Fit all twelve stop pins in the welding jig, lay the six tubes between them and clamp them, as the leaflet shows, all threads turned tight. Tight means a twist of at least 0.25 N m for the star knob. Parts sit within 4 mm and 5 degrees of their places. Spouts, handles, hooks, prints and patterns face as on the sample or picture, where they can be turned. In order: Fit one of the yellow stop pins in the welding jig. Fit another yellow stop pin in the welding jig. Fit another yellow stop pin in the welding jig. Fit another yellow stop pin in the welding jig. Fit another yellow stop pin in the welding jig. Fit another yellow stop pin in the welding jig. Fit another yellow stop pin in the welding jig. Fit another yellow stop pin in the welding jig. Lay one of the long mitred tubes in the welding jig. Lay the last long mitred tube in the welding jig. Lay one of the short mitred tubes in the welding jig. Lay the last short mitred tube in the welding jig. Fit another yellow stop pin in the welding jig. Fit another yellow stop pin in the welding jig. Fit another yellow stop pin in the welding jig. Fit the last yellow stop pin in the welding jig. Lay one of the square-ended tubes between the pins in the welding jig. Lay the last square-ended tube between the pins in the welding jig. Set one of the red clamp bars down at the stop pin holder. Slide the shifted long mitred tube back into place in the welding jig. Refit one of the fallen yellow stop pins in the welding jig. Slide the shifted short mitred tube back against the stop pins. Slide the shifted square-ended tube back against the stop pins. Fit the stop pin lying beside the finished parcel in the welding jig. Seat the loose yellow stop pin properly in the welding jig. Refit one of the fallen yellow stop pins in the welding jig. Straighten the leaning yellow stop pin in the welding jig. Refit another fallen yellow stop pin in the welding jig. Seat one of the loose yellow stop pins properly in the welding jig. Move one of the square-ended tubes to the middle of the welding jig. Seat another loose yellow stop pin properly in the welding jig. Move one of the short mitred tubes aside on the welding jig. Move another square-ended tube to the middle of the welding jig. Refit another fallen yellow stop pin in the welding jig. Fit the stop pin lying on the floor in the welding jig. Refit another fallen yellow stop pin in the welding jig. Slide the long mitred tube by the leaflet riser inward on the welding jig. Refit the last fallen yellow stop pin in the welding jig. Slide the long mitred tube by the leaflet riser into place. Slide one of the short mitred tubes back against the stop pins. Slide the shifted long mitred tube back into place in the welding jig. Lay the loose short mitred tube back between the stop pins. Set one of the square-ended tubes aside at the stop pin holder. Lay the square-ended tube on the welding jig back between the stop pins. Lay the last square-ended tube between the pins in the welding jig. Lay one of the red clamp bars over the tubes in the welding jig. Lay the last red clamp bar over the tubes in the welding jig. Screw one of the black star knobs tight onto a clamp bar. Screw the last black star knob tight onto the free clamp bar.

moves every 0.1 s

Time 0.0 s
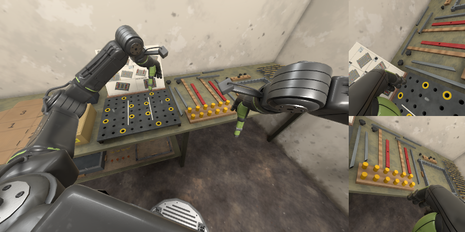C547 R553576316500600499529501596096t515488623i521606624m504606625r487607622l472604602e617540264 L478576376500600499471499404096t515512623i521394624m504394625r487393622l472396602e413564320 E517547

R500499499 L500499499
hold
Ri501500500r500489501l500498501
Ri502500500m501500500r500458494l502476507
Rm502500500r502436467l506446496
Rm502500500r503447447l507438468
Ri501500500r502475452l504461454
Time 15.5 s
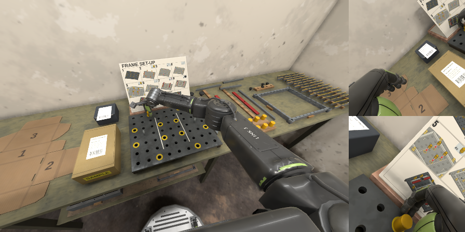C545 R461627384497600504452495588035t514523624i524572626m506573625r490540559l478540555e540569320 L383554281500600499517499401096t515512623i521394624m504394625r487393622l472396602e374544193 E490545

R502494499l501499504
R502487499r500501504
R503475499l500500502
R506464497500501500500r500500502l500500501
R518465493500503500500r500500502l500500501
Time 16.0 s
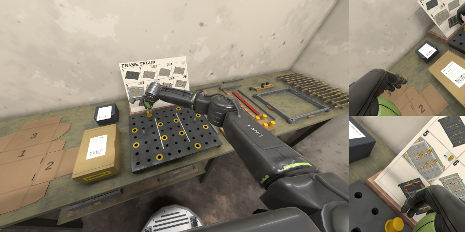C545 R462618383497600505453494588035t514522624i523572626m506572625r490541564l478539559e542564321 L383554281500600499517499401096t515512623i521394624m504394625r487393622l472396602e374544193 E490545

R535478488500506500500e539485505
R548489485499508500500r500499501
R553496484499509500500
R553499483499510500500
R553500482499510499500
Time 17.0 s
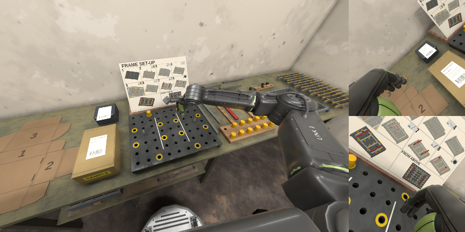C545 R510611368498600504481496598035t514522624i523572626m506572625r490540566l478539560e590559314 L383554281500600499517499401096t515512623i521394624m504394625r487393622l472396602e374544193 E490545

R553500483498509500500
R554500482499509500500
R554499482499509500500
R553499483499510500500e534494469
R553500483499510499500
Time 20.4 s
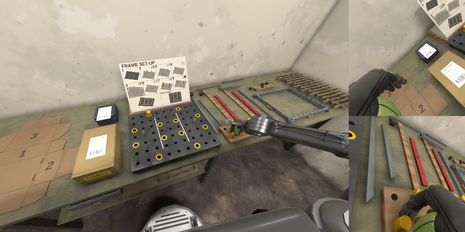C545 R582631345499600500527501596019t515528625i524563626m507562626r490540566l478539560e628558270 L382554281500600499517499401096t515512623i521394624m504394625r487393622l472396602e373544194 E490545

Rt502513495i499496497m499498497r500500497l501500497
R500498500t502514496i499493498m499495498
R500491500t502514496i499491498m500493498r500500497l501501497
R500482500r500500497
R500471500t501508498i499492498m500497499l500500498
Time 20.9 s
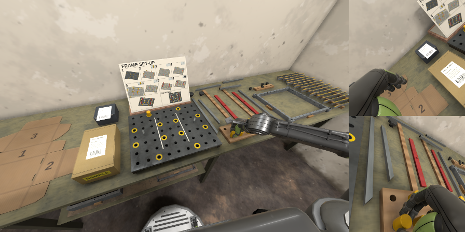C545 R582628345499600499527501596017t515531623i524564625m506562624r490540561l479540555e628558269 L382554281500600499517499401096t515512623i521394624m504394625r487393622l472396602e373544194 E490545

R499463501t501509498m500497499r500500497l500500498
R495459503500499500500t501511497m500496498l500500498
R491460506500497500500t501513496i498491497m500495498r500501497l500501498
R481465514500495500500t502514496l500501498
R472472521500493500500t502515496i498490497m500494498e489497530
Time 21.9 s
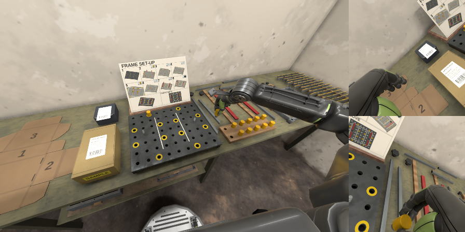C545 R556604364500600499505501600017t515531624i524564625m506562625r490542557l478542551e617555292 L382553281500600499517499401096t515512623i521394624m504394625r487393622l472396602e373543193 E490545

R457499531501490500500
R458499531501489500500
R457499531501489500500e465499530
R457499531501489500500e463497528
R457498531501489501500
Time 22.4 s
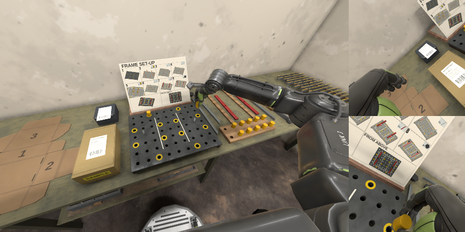C545 R533605381500600499485501599017t515531624i524564625m506562625r490542556l478542551e598556310 L382554281500600499517499401096t515512623i521394624m504394625r487393622l472396602e373543193 E490545

R457498531501489501500
R459498530501490500500
R461504528501491500500
R466512525501492500500
R476523518501493501500
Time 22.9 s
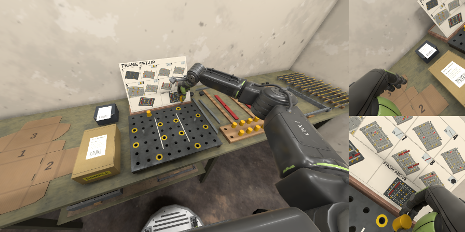C545 R511607397500600499467501594017t515531624i524564625m506562625r490542556l478542551e574558320 L383553281500600499517499401096t515512623i521394624m504394625r487393622l472396602e374543193 E490545

R488529510
R497527504501499500500
R501520501
R502510499
hold
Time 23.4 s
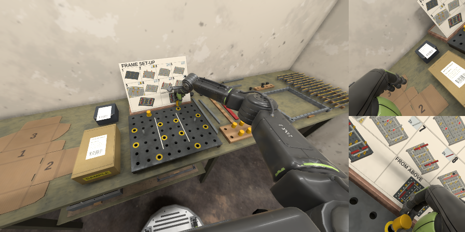C545 R508619399500600499464501593017t515531624i524564625m506562625r490542556l478542551e568564321 L383553280500600499517499401096t515512623i521394624m504394625r487393622l472396602e374543193 E490545

hold
hold
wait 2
R502498499
R502498498
Re501495500
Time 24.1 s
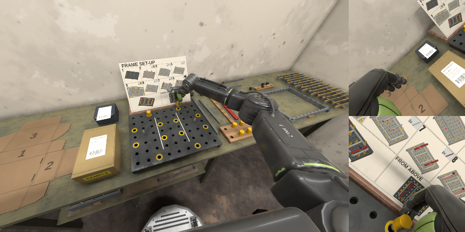C545 R508619399500600500464500593017t515531624i524564625m506562625r490542556l478542551e569564321 L383553280500600499517499401096t515512623i521394624m504394625r487393622l472396602e374543193 E490545

Rt502516495m500495499r500501500
hold
hold
R501502499
R502505499
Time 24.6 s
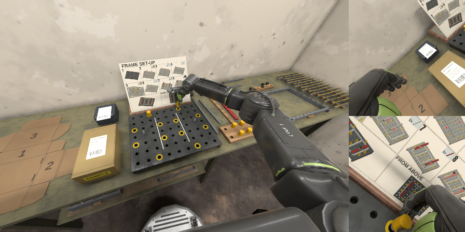C545 R508620399500600500464500593017t515531624i524564625m507562625r490543556l478542551e569563321 L383554280500600499517499401096t515512623i521394624m504394625r487393622l472396602e374543193 E490545

R502506499
R502506500
R501508500
R501509499
R501509499
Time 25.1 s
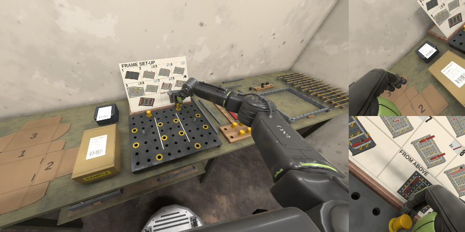C545 R508625399500600500464500593017t515531624i524564625m507562625r490543556l478542551e568566321 L383554280500600499517499401096t515512623i521394624m504394625r487393622l472396602e374543193 E490545

R501508499
hold
hold
R501499499
hold
hold
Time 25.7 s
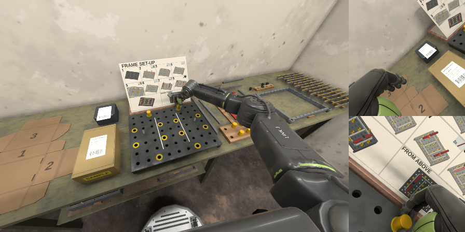C545 R508627399500600500464500593017t515531624i524564625m507562625r490543556l478542551e568567321 L383554280500600499517499401096t515512623i521394624m504394625r487393622l472396602e374543193 E490545

hold
R500499499
hold
hold
R500500499t503512497i499492498m500496498
Rt501504499i500497499m500499499
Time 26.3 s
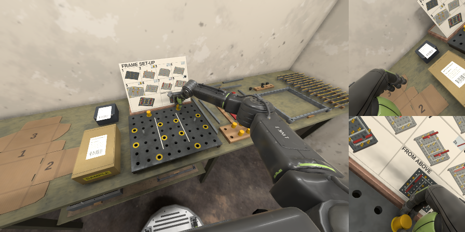C545 R508627399500600500464500593017t515531624i524563625m507562625r490543556l478542551e568567321 L383554281500600499517499401096t515512623i521394624m504394625r487393622l472396602e374543193 E490545

Rt500499500i500501500m500501500
Rt500497500i500504500m500503500
Rt500495500i499505500m500505500
R501499499t501492500i500508500m500510500r500498503l500499504
Rt500494500i500505500r500497504l500499503
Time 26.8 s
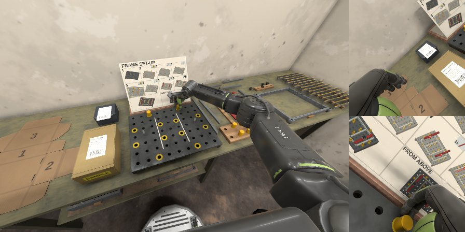C545 R508627399500600500464500593028t515525624i524569625m507568625r490543557l478541551e568567321 L383554281500600499517499401096t515512623i521394624m504394625r487393622l472396602e374543193 E490545

Rm500505500r500499505l501498506
R502497499m500501500r500499503l500499502
R502491499m500499500r500500502l500500502
R502482499r500500502l500500502
R504470498r500500502
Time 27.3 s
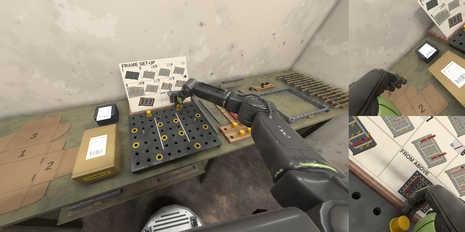C545 R508624399500600500464500593036t515521624i524572625m506572625r490541562l478540556e569566321 L383554280500600499517499401096t515512623i521394624m504394625r487393622l472396602e374543193 E490545

R510463496r500500502
R525470489r500500502l501500502
R540483482500501500500r500500502e543489488
R549493479r500500502
R550498478499501501500l500499501
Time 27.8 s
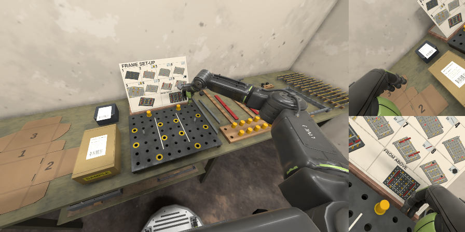C545 R523612393500600501465500594036t515521624i524572625m506572625r490541565l479540559e586560316 L383554281501600499517499401096t515512623i521394624m504394625r487393622l472396602e374543193 E490545

R550500478
R550500478499501500500
R549499478
R551500477500501500500
R550499478500501500500e535495467
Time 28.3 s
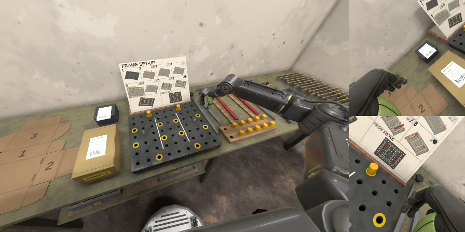C545 R549612381500600500466500594036t515521624i524572625m506572625r490540566l478539560e608560301 L382554281500600499517499401096t515512623i521394624m504394625r487393622l472396602e374543193 E490545

R550499478e531493467
R549499478499501500500
R549500478
R549500478499501500500
R548502479
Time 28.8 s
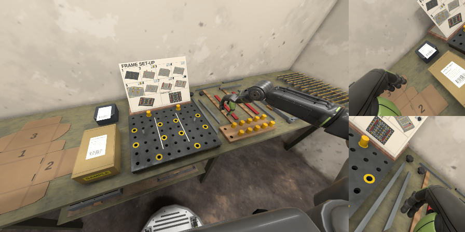C545 R575612370500600499468501595036t515521624i524572625m506572625r490540566l478539560e623557282 L382554281500600499517499401096t515512623i521394624m504394625r487393622l472396602e373543193 E490545

R540509482500501500500
R532517486
R520524491
R511526495
R504526498
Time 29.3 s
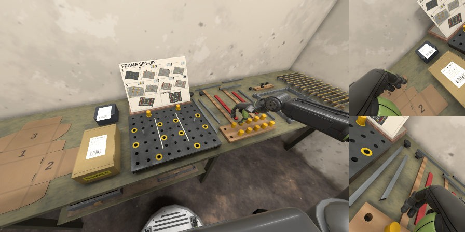C545 R590621363500600499469500595036t515521624i524572625m506572625r490540566l478539560e627557273 L382553281500600499517499401096t515512623i521394624m504394625r487393622l472396602e373543194 E490545

R502524499
R500520500
R500516500
R499509500
hold
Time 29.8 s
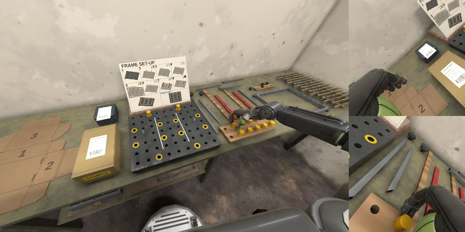C545 R590631363500600499469501595036t515521624i524572625m506572625r490540566l478539560e626559274 L382553281500600499517499401096t515512623i521394624m504394625r487393622l472396602e373543193 E490545

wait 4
R500499500
hold
hold
Rt500511500i500488500m500488500
R500499500
Rt500511500i500492500m500489500
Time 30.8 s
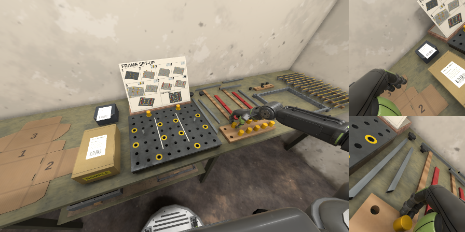C545 R590631363500600499469501595026t515526624i524566626m507567625r490540566l478539560e626560274 L382553281500600499517499401096t515512623i521394624m504394625r487393622l472396602e373543194 E490545

Rt500499500m500499500
Rt501506498i499497498m500498498r500500499l500500499
Rt501511496i499494498m499495497r500500497l501500497
R500495500t502512496
R500486500t501512497i499493498r500500497l501501497
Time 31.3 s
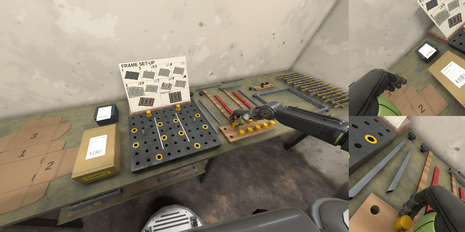C545 R590631363500600499469501595018t515530624i524563625m506562625r490540563l479539557e626559274 L382553281500600499517499401096t515512623i521394624m504394625r487393622l472396602e373543193 E490545

R500474500m500495498r500500497l501501497
R499464500
R496458499t501512497i498492498m500494498r500500497l500500498
R491457499500499500500t501514496i498491498m500493498r500500497l500500498
R480461498500498500500t501515495i498490497m500493497l500500498
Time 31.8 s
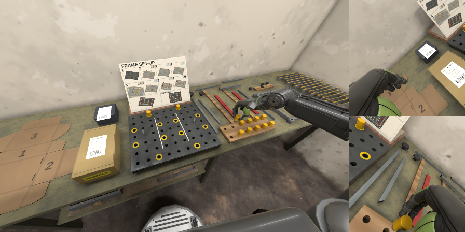C545 R589613363500600500469500595017t515530624i524562626m506562625r490540559l479540554e627556272 L382553281500600499517499401096t515512623i521394624m504394625r487393622l472396602e373543194 E490545

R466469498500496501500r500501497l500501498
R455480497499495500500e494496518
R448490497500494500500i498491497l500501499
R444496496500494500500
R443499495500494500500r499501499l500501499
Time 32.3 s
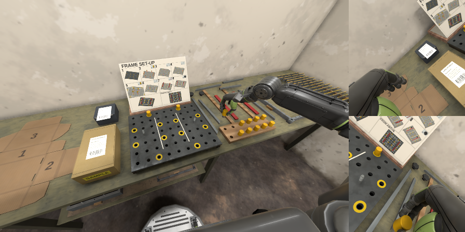C545 R568604362500600499461500592017t515529624i524562625m506562625r490541557l479541552e623556281 L382554281500600499517499401096t515512623i521394624m504394625r487393622l472396602e373543193 E490545

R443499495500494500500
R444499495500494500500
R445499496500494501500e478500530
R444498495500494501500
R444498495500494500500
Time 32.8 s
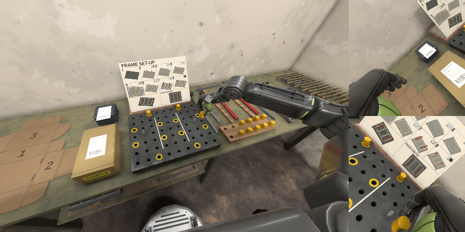C545 R538604360499600499451501587017t514530624i524562626m506561624r490542556l478542551e612556298 L382553281500600499517499401096t515512623i521394624m504394625r487393622l472396602e373544194 E490545

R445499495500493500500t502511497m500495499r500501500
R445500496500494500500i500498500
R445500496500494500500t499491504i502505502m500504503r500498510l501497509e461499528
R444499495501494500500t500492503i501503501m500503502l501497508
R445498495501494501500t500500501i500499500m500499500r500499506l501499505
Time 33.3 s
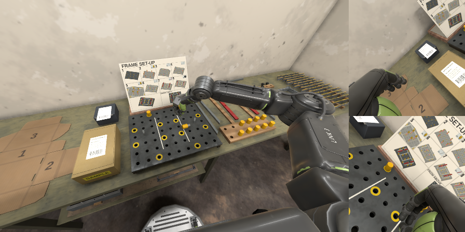C545 R505604358500600499441501580004t515538622i523557624m506557624r490540563l479539557e592557313 L383554281500600499517499401096t515512623i521394624m504394625r487393622l472396602e374543193 E490545

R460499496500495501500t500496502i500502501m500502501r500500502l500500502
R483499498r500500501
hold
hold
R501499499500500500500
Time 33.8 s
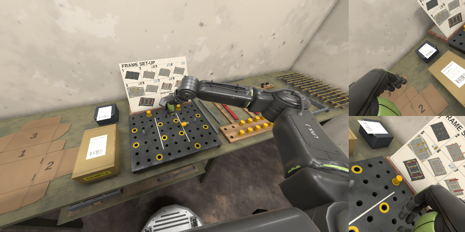C545 R494604357500600499437501578009t515535624i523559625m506559625r490540566l479539559e584558317 L383554281500600499517499401096t515512623i521394624m504394625r487393622l472396602e374543193 E490545

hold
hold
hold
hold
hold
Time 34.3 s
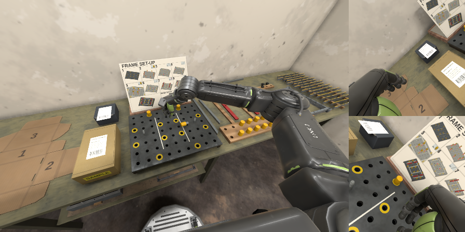C545 R494604357500600499437501578010t515534624i523559625m506559625r490540566l479539559e584558317 L383554281501600499517499401096t515512623i521394624m504394625r487393622l472396602e374543193 E490545

hold
hold
Ri500501500
Rt499494501i500509502m500496497
Rt499480503i499523503m499486483
Rt500468502i495537501m499483465
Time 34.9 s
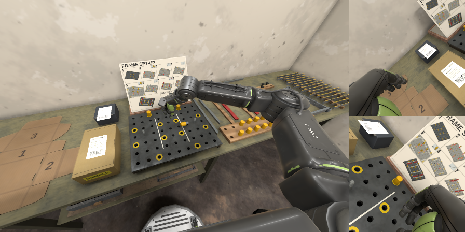C545 R494604357500600499437501578014t515532625i523564626m506557623r490540566l479539559e584558317 L383554281500600499517499401096t515512623i521394624m504394625r487393622l472396602e374543193 E490545

Rt501464499i493536497m499488460
Rt501473496i494524495m501499468
Rt500482496i495511496m501502483
Ri498505498m501501493
Rt500496499m500500497
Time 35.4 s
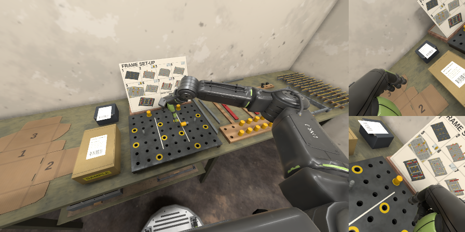C545 R494604357500600499437501578069t515489623i515601625m506544576r490540566l479539559e584558317 L383554281500600499517499401096t515512623i521394624m504394625r487393622l472396602e374543193 E490545

hold
R502499499t500506501i500493500m500500499
R503500500502501498500t500511501i500488500
R505501500504502496500t500514501
R508502500506504493500t500513500i500489500
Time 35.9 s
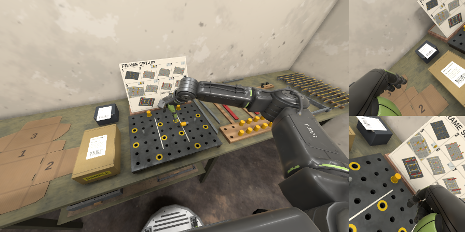C545 R495605357503600501438501579054t515498624i515591625m506543574r490540566l479539559e583558317 L383554281500600499517499401096t515512623i521394624m504394625r487393622l472396602e374543193 E490545

R510504501507505490500t500512500i500487500
R511505501509506488500t500513500i500487500
R512506502509507487500t500513500i500488500
R513506502509507486500t500511500i500495500
R513506502509507486500t500508500i500496500
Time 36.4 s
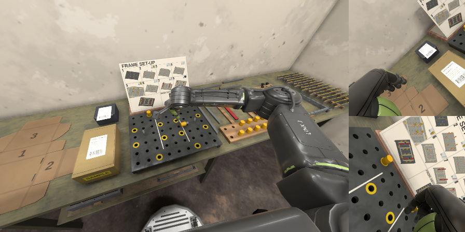C545 R502608359528595516449501586026t515518624i515575625m506543574r490540566l479539559e578556319 L383554281500600499517499401096t515512623i521394624m504394625r487393622l472396602e374543193 E490545

R512506502509506486500t500500499i500497500
R512507502508506486500t500505499i500490499m500500498r500500498l500501499
R512509502507507486500t500501500i500498500m500500501r500500501l501500500e480496505
R512512503507507486500t500508500i500493499m500500499r500500499l500500499e479498505
R512515503507507486500t500500501i500503501m500500501r500500501l500500501e479505504 Le500500499
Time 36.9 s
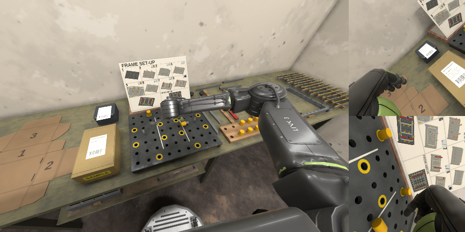C545 R509612361554581523460500592017t515524624i516568625m506543573r490540565l479539559e569554322 L383553281500600499517499401096t515512623i521394624m504394625r487393622l472396602e373543194 E490545

R511518502506506487500
R508516501504503491500
R505516500501502495500t500499500
R502508500
R501502499
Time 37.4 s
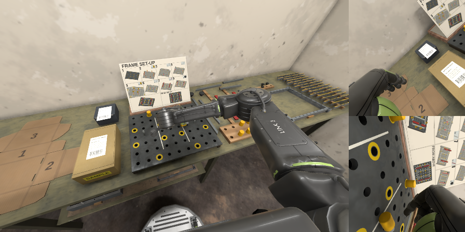C545 R512620362564573523465501594020t515522625i516571626m506543574r490540566l478539560e563560322 L383554281500600499517499401096t515512623i521394624m504394625r487393622l472396602e374544193 E490545

hold
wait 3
R502499499
hold
hold
R501500499
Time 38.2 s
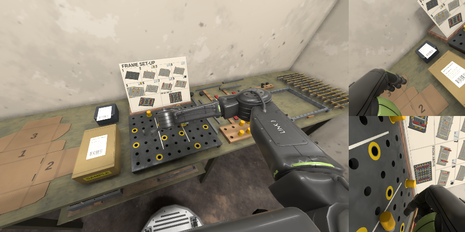C545 R512620361564573523465501594020t515522624i516571626m506543574r490540566l478539560e564560322 L383554281500600499517499401096t515512623i521394624m504394625r487393622l472396602e374544193 E490545

R501504499
R501509499
R501513499
R501514499
R501514499
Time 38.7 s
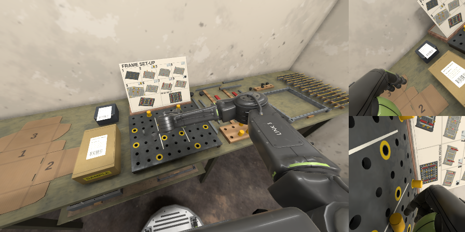C545 R512625361564573523465501594020t515522624i516571626m506543574r490540566l478539560e563563322 L383554281500600499517499401096t515512623i521394624m504394625r487393622l472396602e374544193 E490545

R500511500
R500506500
R501501499
hold
hold
Rt500507500i500492500
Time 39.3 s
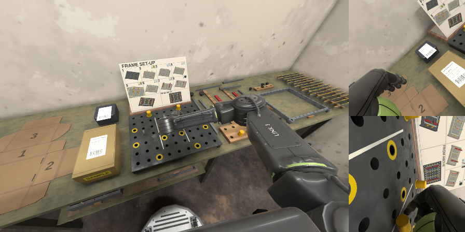C545 R512629361564573523465501594020t515522624i516571626m506543574r490540566l478539560e562565322 L383554281500600499517499401096t515512623i521394624m504394625r487393622l472396602e374544193 E490545

Rt500513500i500486500
hold
Rt500505500i500496499
Rt501506497i501491496m500500499r500500499l501500499
Rt502512495i503485494m500500497r500500497l501500497
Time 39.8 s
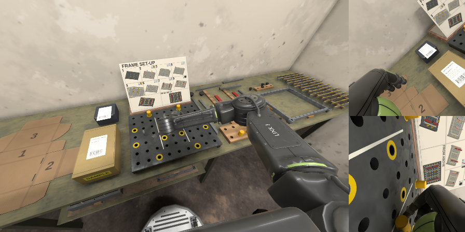C545 R512629361564573523465501594010t515528625i515563626m506543573r490540565l479539559e562565322 L383554281500600499517499401096t515512623i521394624m504394625r487393622l472396602e374544193 E490545

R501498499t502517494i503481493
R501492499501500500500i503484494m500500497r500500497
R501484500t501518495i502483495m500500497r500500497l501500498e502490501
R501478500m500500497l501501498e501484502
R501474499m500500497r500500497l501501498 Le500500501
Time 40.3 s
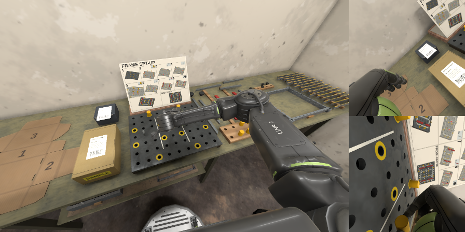C545 R512622361564573524465500594010t515528624i515562626m506544569r490540561l479540555e563561322 L383553281500600499517499401096t515512623i521394624m504394625r487393622l472396602e374543193 E490545

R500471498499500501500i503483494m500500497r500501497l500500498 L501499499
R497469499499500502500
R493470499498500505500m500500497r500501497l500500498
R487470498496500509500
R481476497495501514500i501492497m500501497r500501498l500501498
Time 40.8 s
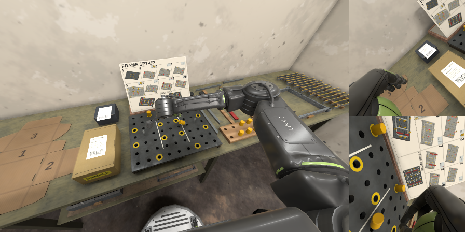C545 R508608361558578522464501593000t516540621i517550622m506544565r490541557l479540553e565554322 L383554281500600499517499401096t515512623i521394624m504394625r487393622l472396602e374544193 E490545

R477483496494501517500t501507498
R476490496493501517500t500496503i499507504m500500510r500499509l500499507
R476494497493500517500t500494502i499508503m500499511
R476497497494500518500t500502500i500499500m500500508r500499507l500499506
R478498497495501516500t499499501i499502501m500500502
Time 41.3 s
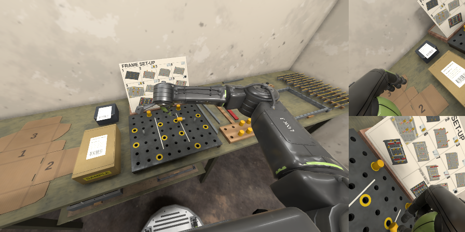C545 R493604359528596510466501594000t516537623i517554624m506544573r490540565l478539559e565556322 L383554281500600499517499401096t515512623i521394624m504394625r487393622l472396602e374544193 E490545

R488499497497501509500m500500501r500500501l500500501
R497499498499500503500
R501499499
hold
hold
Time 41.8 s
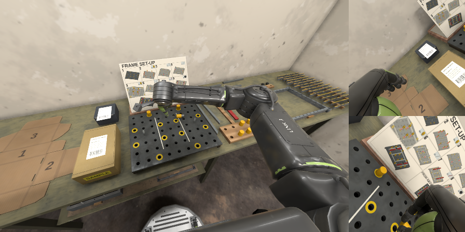C545 R490604359523597508466501594000t515536624i516557626m506543574r490540566l478539560e565557322 L383554281500600499517499401096t515512623i521394624m504394625r487393622l472396602e374544193 E490545

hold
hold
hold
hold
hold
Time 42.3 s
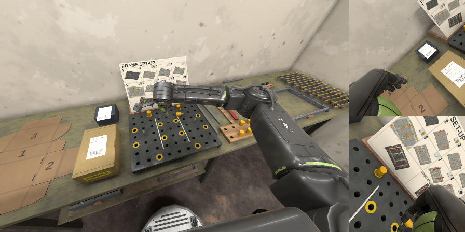C545 R490604359523597508466501594000t515536624i516557626m506543574r490540566l478539560e565557322 L383554281500600499517499401096t515512623i521394624m504394625r487393622l472396602e374544193 E490545

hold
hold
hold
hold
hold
